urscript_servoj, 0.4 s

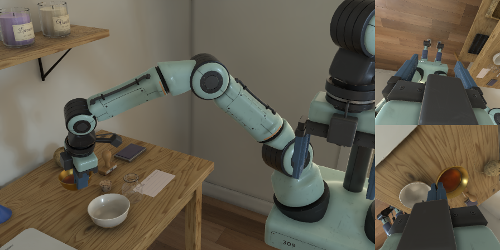R joints 33 18 -15 72 -19 63 -15, 244 -624 906, -12 -27 -96, -41 -87 29, 5. L joints -53 25 -6 52 -19 110 40, 297 -24 1154, 0 0 -100, 0 -100 0, 94. Torso joints 245. Camera 803 8 1470, -78 -44 -45, -49 87 0
servoj([0.5711, 0.3100, -0.2658, 1.2647, -0.3370, 1.1035, -0.2701]) # right
rq_move(241) # right
servoj([-0.9310, 0.4450, -0.1082, 0.9081, -0.3338, 1.9170, 0.7063]) # left
rq_move(0) # left
set_torso([0.245])

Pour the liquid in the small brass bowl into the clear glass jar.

servoj([0.3602, 0.1865, -0.2784, 1.4790, -0.4601, 1.1867, 0.2057]) # right
rq_move(255) # right
servoj([-0.9313, 0.4440, -0.1081, 0.9096, -0.3336, 1.9159, 0.7067]) # left
